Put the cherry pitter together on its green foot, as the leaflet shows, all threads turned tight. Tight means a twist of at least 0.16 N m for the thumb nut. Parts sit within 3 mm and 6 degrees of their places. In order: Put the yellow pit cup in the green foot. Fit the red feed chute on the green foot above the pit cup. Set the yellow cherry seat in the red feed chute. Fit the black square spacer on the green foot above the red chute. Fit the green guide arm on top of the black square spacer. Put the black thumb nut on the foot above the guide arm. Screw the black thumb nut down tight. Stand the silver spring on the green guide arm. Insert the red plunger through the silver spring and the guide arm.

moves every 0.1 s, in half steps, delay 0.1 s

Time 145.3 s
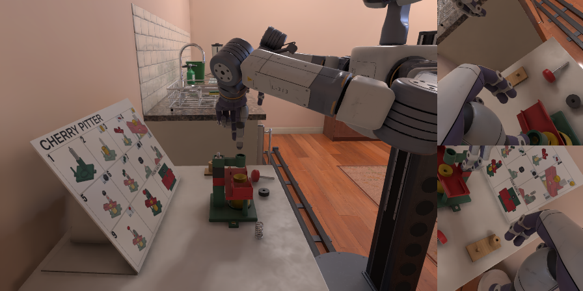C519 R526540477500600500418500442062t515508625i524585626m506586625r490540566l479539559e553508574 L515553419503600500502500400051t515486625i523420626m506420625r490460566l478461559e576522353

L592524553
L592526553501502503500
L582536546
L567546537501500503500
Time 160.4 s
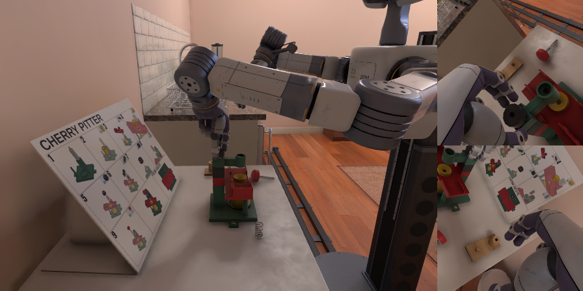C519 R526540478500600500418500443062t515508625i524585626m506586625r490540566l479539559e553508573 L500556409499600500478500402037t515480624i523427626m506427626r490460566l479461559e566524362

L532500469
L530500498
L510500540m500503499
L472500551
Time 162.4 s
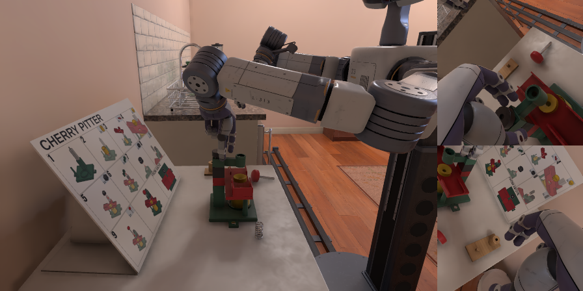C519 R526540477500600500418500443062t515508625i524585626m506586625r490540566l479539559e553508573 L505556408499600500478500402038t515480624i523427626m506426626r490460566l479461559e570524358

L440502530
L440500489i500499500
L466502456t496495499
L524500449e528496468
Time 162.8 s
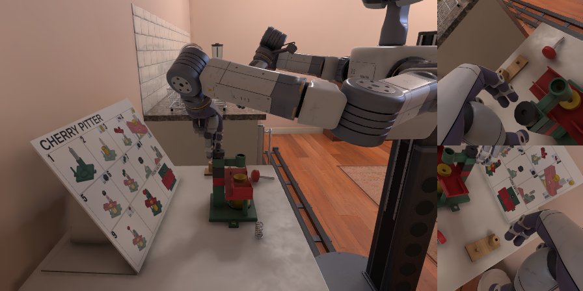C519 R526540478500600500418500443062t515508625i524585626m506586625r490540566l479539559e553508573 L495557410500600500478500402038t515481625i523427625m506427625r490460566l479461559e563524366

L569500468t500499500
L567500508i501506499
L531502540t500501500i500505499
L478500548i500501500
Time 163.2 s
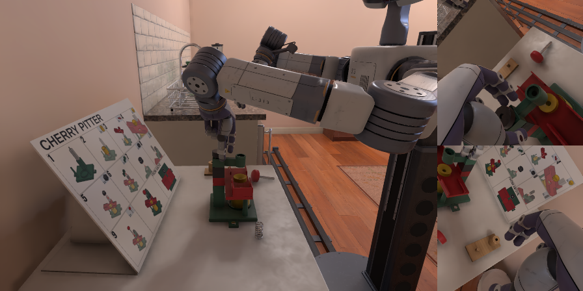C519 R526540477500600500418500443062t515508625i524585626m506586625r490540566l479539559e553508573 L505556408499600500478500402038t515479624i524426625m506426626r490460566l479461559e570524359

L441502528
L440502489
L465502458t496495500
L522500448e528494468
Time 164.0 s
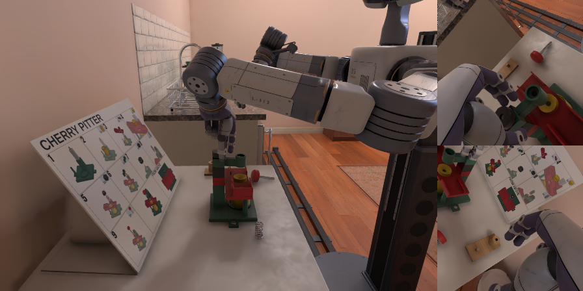C519 R526540477500600500418500443062t515508625i524585626m506586625r490540566l479539559e553508573 L505557408499600500478500402038t515479624i524426625m506426626r490460566l479461559e570524359

L445502533m500501500
L464500500
L498500477m500499500
L514502475t492495499
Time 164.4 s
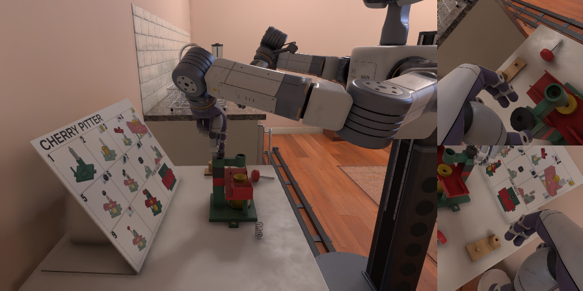C519 R526540478500600500418500443062t515508625i524585626m506586625r490540566l479539559e553508573 L498557412500600500479500402039t518482625i523427625m506427625r490460566l479461559e564524364

Lt498498500
Lt500499500
Lt501501500
Lt501501500
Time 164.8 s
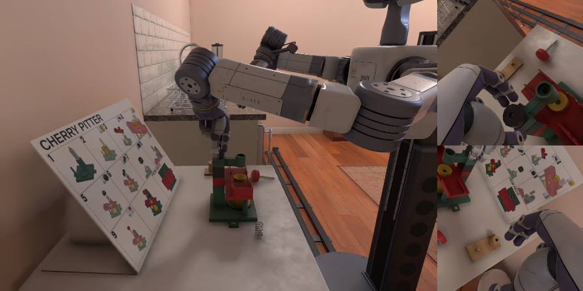C519 R526540477500600500418500443062t515508625i524585626m506586625r490540566l479539559e553508573 L500557409499600500478500402037t514479624i524427625m506426625r490460566l479461559e566524362

hold
Lt501502500i500498500m500498500
hold
Lt500502500i500498500
hold
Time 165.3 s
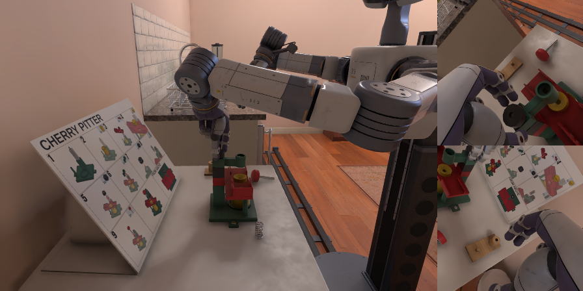C519 R526540477500600500418500443062t515508625i524585626m506586625r490540566l479539559e553508573 L500557409499600500478500402041t515481624i524425625m506425625r490460566l479461559e566524362

L498500499500496500500
L498500499500470500500e521498478
L500500500500444500500
L501498498500428500500
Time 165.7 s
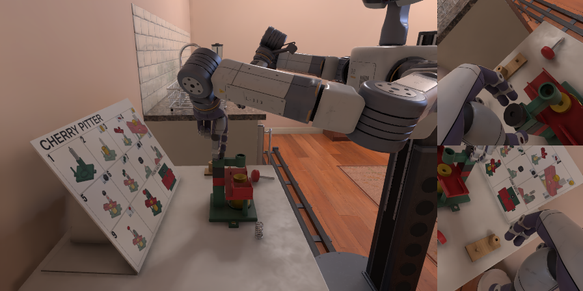C519 R526540478500600500418500443062t515508625i524585626m506586625r490540566l479539559e553508573 L500557409499600500491500400042t515482624i524425625m506424625r490460566l479461559e568524361

L503498499500424500500e554492454
L500500500502426501500
L500500500502426501500
L500500500500426500500
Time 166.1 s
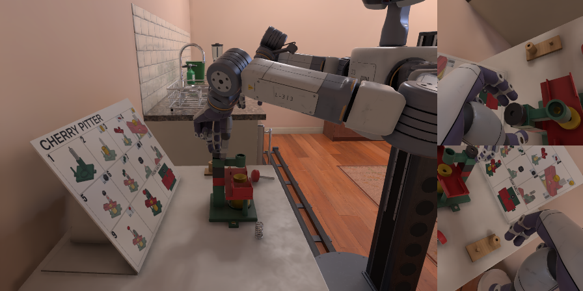C519 R526540477500600500418500443062t515508625i524585626m506586625r490540566l479539559e553509573 L500557409499600500543500410042t515482624i524425625m506424625r490460566l479461559e578523352

L502500501500424500500
L502500501500424500500
L500498500502426501500
L500500500501426498500
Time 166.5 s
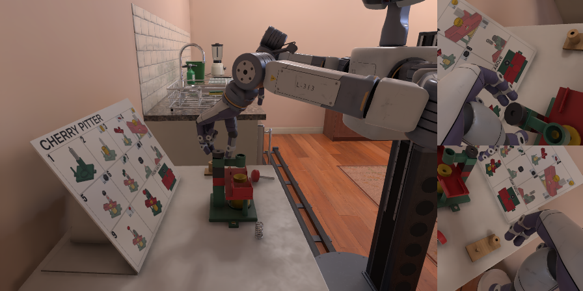C519 R526540477500600500418500443062t515508625i524585626m506586625r490540566l479539559e553508573 L500557409499600499583500444042t515482624i524425625m506424625r490460566l479461559e585521347

L499500502501424498500e490486505
L499500502500424500500
L499500502500426500500
L500502500500426500500
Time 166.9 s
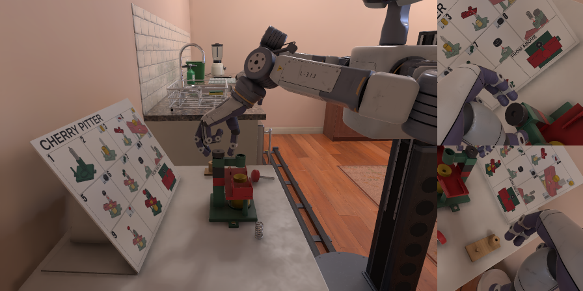C519 R526540477500600500418500443062t515508625i524585626m506586625r490540566l479539559e553508573 L500557409500600499600500494042t515482624i524425625m506424625r490460566l479461559e583519348

L498500499500424500500
L499500502500424500500e453488536
L499500502500426500500
L500500500499426497500
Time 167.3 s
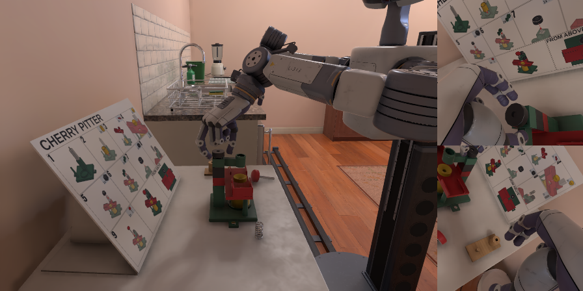C519 R526540477500600500418500443062t515508625i524585626m506586625r490540566l479539559e553508573 L500557409500600500589501545042t515482624i524425625m506424625r490460566l479461559e575518354

L500500500499424497500
L499502502499426497500e454474549
L501502503500430500500e458460549
L500498500500454500500
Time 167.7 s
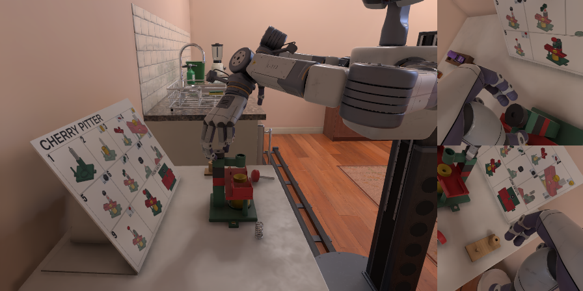C519 R526540477500600500418500443062t515508625i524585626m506586625r490540566l479539559e553508573 L500557409501600500554500584042t515482624i524425625m506424625r490460566l479461559e565516364

hold
hold
L500502500500500500500
L500500500
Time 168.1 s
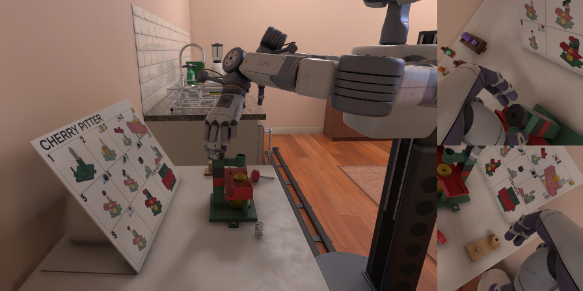C519 R526540477500600500418500443062t515508625i524585626m506586625r490540566l479539559e553508573 L500557409501600500542500591042t515482624i524425625m506424625r490460566l479461559e562512367

hold
hold
L500500500
L499502502
Le498494503
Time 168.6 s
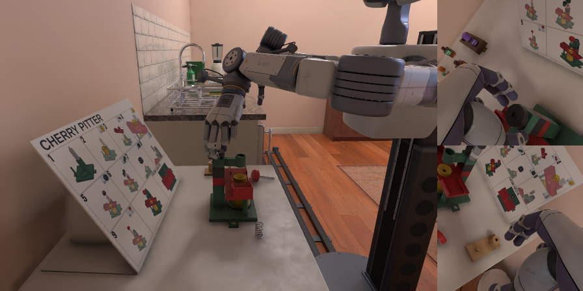C519 R526540477500600500418500443062t515508625i524585626m506586625r490540566l479539559e553508573 L500557409500600500542500591042t515482624i524425625m506424625r490460566l479461559e562513367

hold
hold
hold
Lt500495500i500505500m500505500
hold
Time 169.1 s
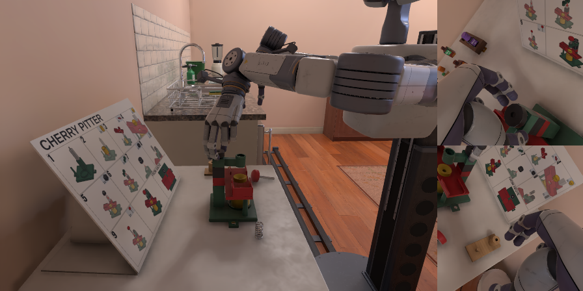C519 R526540477500600500418500443062t515508625i524585626m506586625r490540566l479539559e553508573 L500557410500600500542500591042t515482624i524425625m506425625r490460566l479461559e562512368

Lt500495500i500505500m500505500
Lt500496500i500505500m500505500
Lt500496500i500505500m500505500
Lt500496500i500505500m500505500
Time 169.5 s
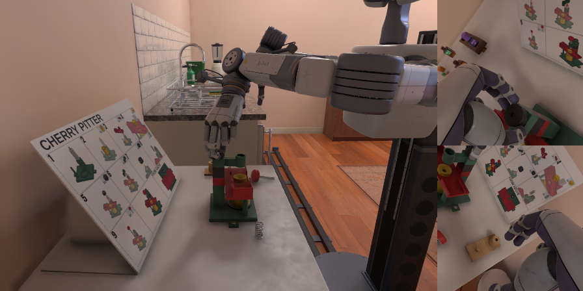C519 R526540477500600500418500443062t515508625i524585626m506586625r490540566l479539559e553508573 L500557410500600500542500591029t515476624i524432625m506431625r490460566l479461559e562512368

Lt500496500i500501500m500505500
Lt500493499i500504499m500503499
L500500500t502478493i498512496m499510495r500499498l500500498
Lt504465486i497519494m499517492r500500497
L500500500500508500500t503471489i498515495m499514494l501500497
L498498499500522500500t503471489i498515495m500514494r500500497e513482487
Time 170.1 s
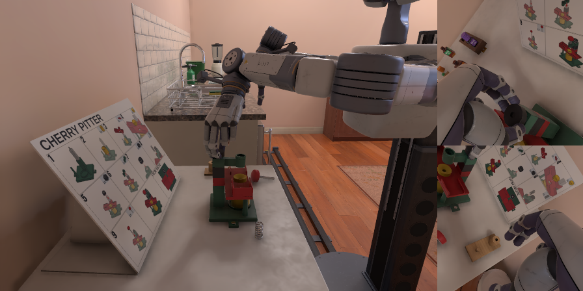C519 R526540478500600500418500443062t515508625i524585626m506586625r490540566l479539559e553508573 L500557410500600500542500591022t515472624i523435625m506435625r490460564l479461558e562512368

L499498497500534500500r500500497l501499498e524472478
L499498497500540500500t502470488i498516495m500515494l500500498
L498498499500540500500t500466485i498518494m499516493r500500497l500500498
L497498501500540500500t499462483i498520493m499517493l500500498
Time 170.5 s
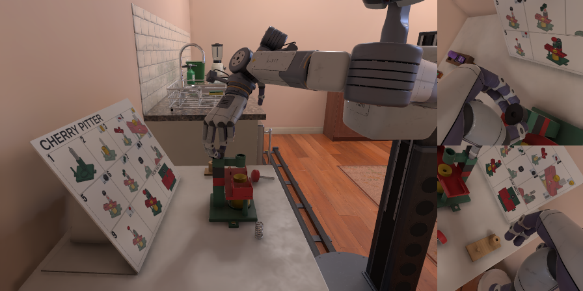C519 R526540477500600500418500443062t515508625i524585626m506586625r490540566l479539559e553508573 L500557409501600499562500578021t520472624i523435625m506437625r491460561l479460555e565509364

L497498501499534502500t497461481i497521492m500517492r500500497l500499498
L497498501501524503500r500499498l500499498
L497498501502518501500t495461481l500499498
L497498501500516500500
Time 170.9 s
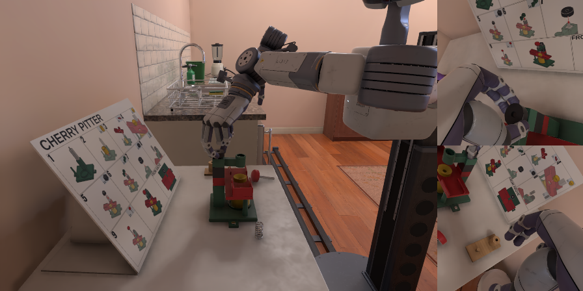C519 R526540477500600500418500443062t515508625i524585626m506586625r490540566l479539559e553508573 L500557409500600499577500564020t522472624i522435625m506438625r491460558l479459552e570509360

L497498501500516500500t494462482r499499499l500499499
L497498501500514500500t493461481m500516492l500499499
L497498501500514500500
L497498501499514502500t492461481r500499499
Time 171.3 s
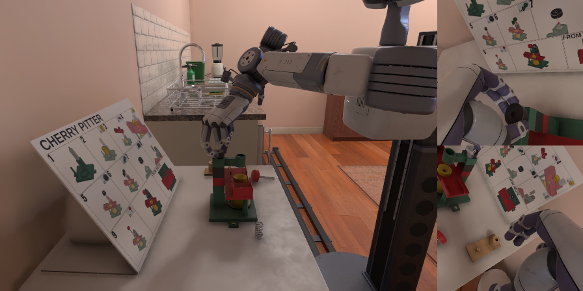C519 R526540477500600500418500443062t515508625i524585626m506586625r490540566l479539559e553508573 L500557409501600499582500557020t522472624i522435625m506438625r490459557l478458551e571510358

L500500500500496500500
Lt491461481r500499499
hold
Lt491462481
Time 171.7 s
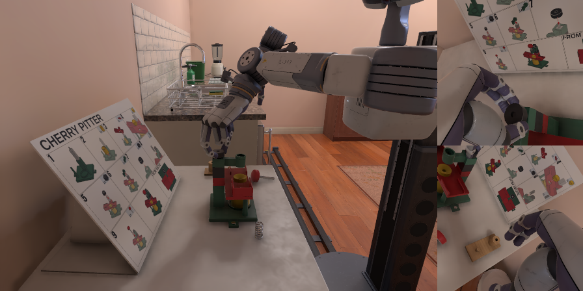C519 R526540478500600500418500443062t515508625i524585626m506586625r490540566l479539559e553508573 L500557409501600499582500558021t520472624i522435625m506437625r490458556l478458551e571510358

hold
Lt496474490i499514496m500511495
Lt498493498i500503499m500503499
Lt500501500i500498500m500498500
Lt499503500i499496500m500496500
Lt498507500i499494500m500493500r500500501l500500501
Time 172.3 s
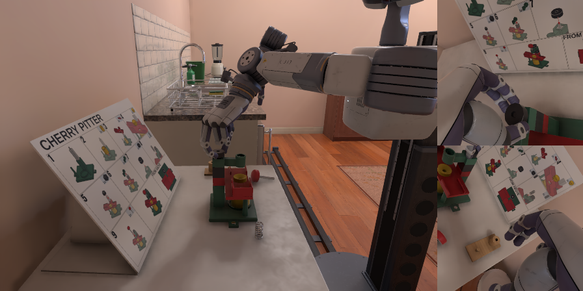C519 R526540477500600500418500443062t515508625i524585626m506586625r490540566l479539559e553508573 L500557409501600499582500558023t521473624i523433625m506436625r490458556l478458551e571510358

Lt496510500i500490500m500489500r500500503l500502504
Lt495508500i501494500m500492500r500501504l500501503
Lt496503500i501498500r500502507l500501504
L500494500i501501500r500500504
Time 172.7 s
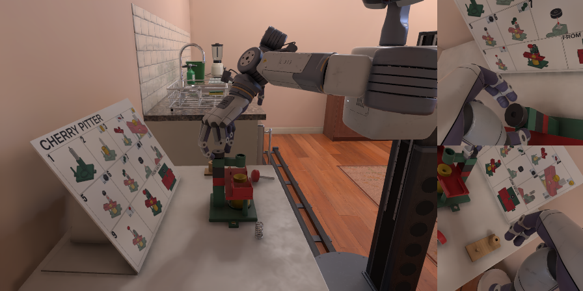C519 R526540477500600500418500443062t515508625i524585626m506586625r490540566l479539559e553508573 L500557409501600499582500557042t518482624i522424625m506426625r490458559l478459554e571510358

L500474500t499498500m501500500r500500504l501502504
L505460492500502500500r500500502
L521470471500508500500r500500502l501501503
L539500447500512500500r500500502
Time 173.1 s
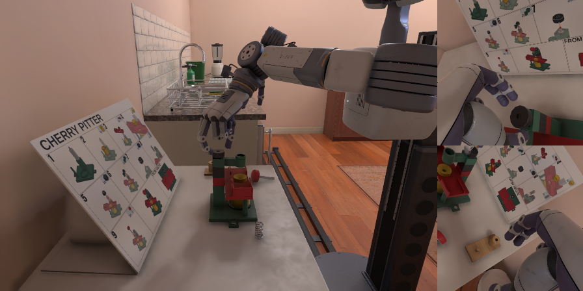C519 R526540477500600500418500443062t515508625i524585626m506586625r490540566l479539559e553508573 L500552409501600499582500557041t516481624i523425625m506425625r490459564l479461558e572509357

L550530430502516501500t499500500r500501501
L555552424502516501500r500501501
L556562425502516501500
L554562428500516500500
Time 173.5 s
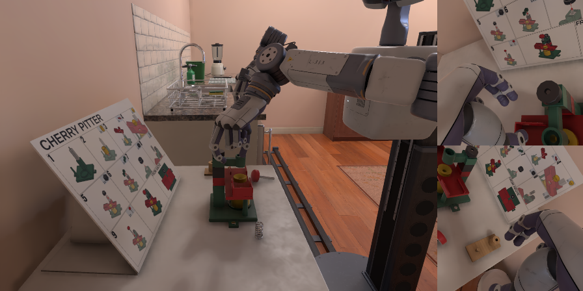C519 R526540477500600500418500443062t515508625i524585626m506586625r490540566l479539559e553508573 L509557396500600500588500548041t515481624i523425625m507425625r490460566l479461559e587513346

L551562433500516500500
L545566439500514500500
L529570459
L513570480500504500500
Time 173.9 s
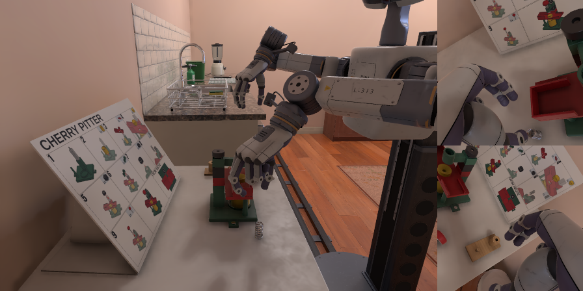C519 R526540477500600500418500443062t515508625i524585626m506586625r490540566l479539559e553508573 L520570382500600500592500538041t515481624i523425625m507425625r490460566l479461559e607519338

L503558495
L500542500
L500522500
hold
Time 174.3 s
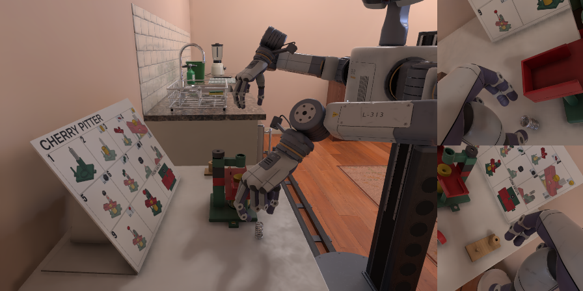C519 R526540478500600500418500443062t515508625i524585626m506586625r490540566l479539559e553508573 L522582380500600500593500536041t515481624i523425625m507425625r490460566l479461559e610521338

hold
hold
L501514503t500495500i500505500m500505500
L503530502
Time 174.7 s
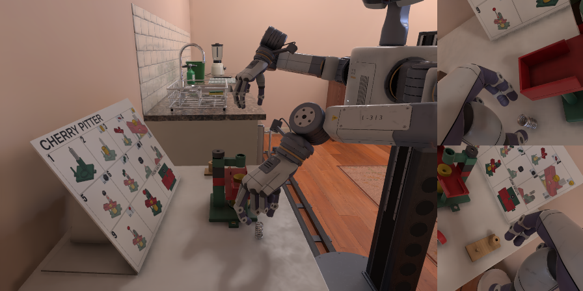C519 R526540477500600500418500443062t515508625i524585626m506586625r490540566l479539559e553508573 L522583380500600500593500537041t515481624i523425625m507425625r490460566l479461559e610521338

L503536502500498500500e493500500
L503530499t500495499i500503499e496498499
L502518501t501484496i499508498m499507498r500500498l500500498
Lt500496499i500503499m500502499r499500500l500500501
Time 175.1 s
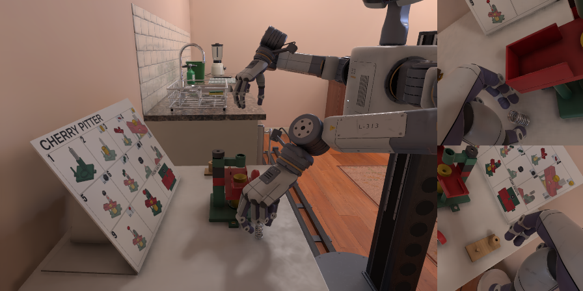C519 R526540477500600500418500443062t515508625i524585626m506586625r490540566l479539559e553508573 L522590380500600500593500537029t515475624i523431625m507430625r490460566l479461559e609521338

Lt501487497i499507499m499508498r500500498l500500498
Lt500509502i501496501m500497501r500500501l500500501
hold
Lt499508502i501496501m500501501
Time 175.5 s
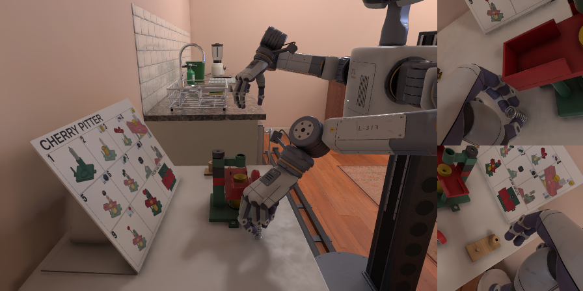C519 R526540477500600500418500443062t515508625i524585626m506586625r490540566l479539559e553508573 L523590380500600500593500537019t516468623i523435624m506434624r490460565l479461558e609522338

Lt499503501i500498501m500503501
hold
Li500499500m500504500
Lm500505500
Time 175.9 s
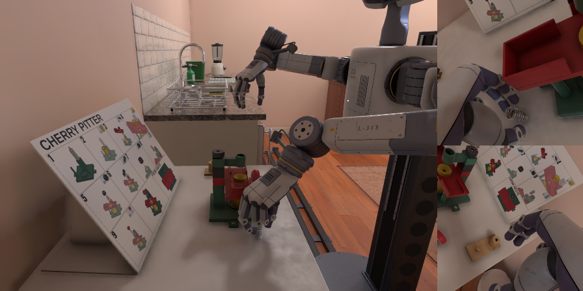C519 R526540477500600500418500443062t515508625i524585626m506586625r490540566l479539559e553508573 L523590380500600500593500537026t515474624i524431626m506436625r490460566l479461559e609522338

hold
Lm500505500
Lm500505500
Lm500505500
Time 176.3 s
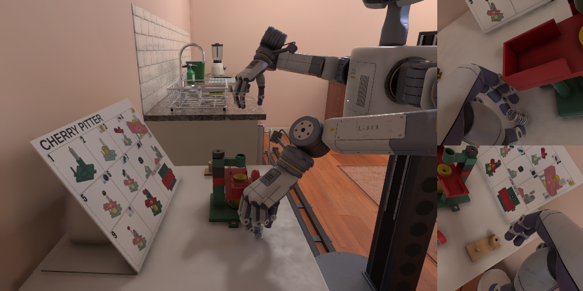C519 R526540477500600500418500443062t515508625i524585626m506586625r490540566l479539559e553508573 L523590380500600500593500537023t515474624i524431625m506441625r490460566l479461559e609522338

Lm500505500
Lm500505500
Lt500498500m500500499
Lt501493499i500503500m500501499r500500499l500500499
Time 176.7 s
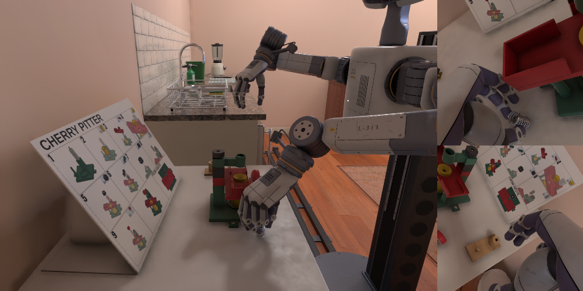C519 R526540477500600500418500443062t515508625i524585626m506586625r490540566l479539559e553508573 L523590380500600500593500537020t515475624i524431625m506447626r490460566l479461559e609522338

Lr500500497l501500497
L500488500t500495499
L500466500i500502500m500502500r500500497
L500438500t499498501i500504500m500502501r500500503l500500503
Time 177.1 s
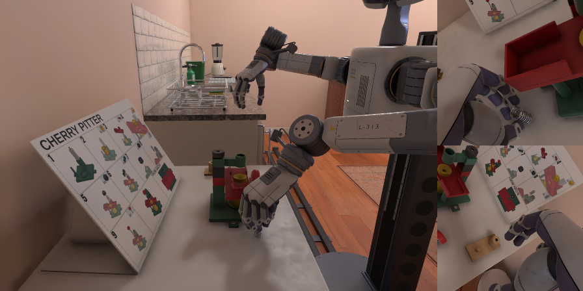C519 R526540477500600500418500443062t515508625i524585626m506586625r490540566l479539559e553508573 L523588380500600500593500537013t515468623i524434625m506447625r490460563l479461557e609522338

L500414500t500498501i500504500
L497398505501500498500t500498501i500505500
L494400513502502497500t500495500i500505500
L495434511t500495500i500505500
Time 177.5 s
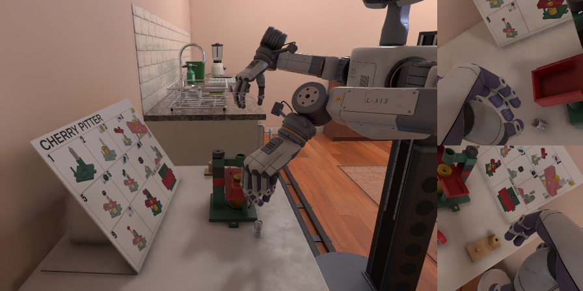C519 R526540477500600500418500443062t515508625i524585626m506586625r490540566l479539559e553508573 L522570381500600500593500537007t515466624i524438625m506449626r490460566l479461560e611519337

Lt500495500i500505500
Lt500495500i500505500
L500502500t500495500i500505500
L500506500500502500500t500508500i500493500m500488500
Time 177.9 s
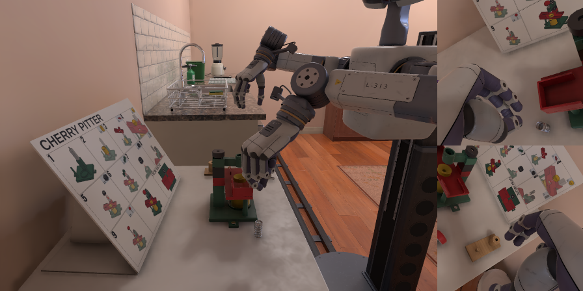C519 R526540477500600500418500443062t515508625i524585626m506586625r490540566l479539559e553508573 L522565382501600501593499537000t515460625i524445626m506449626r490460566l479461560e610518338

L500524500500508500500t500520500i500481500m500481500
L501546498499514502500i500482500m500479500
L502568497499518502500
L504574498499520502500
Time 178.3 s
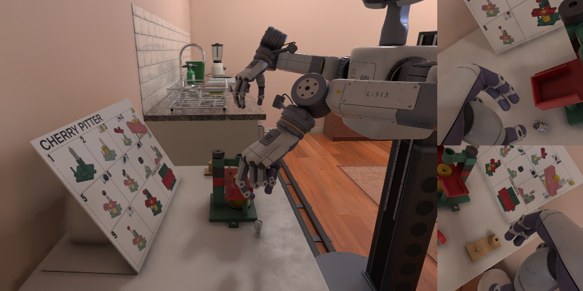C519 R526540478500600500418500443062t515508625i524585626m506586625r490540566l479539559e553508573 L522571382501600500595499530032t515477625i524429626m506430626r490460566l479461560e611519337

L502562497499516502500
L501542498502512501500
L500522500502506501500
hold
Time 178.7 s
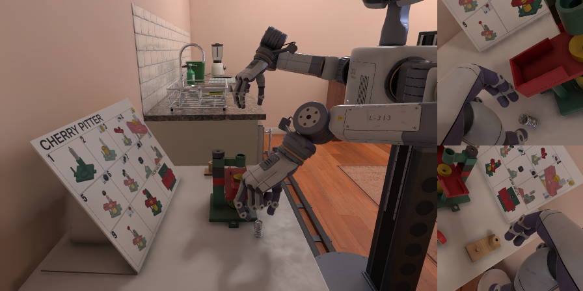C519 R526540477500600500418500443062t515508625i524585626m506586625r490540566l479539559e553508573 L522582381500600500598500520038t515480625i524427626m506426626r490460566l479461560e613521337

hold
hold
L500514500t500497500i500501500m500501500
L500530500t500492499i500504499m500503499r500500498l500500499
L502536501t500496500i500504500m500504500r500500499l500500499
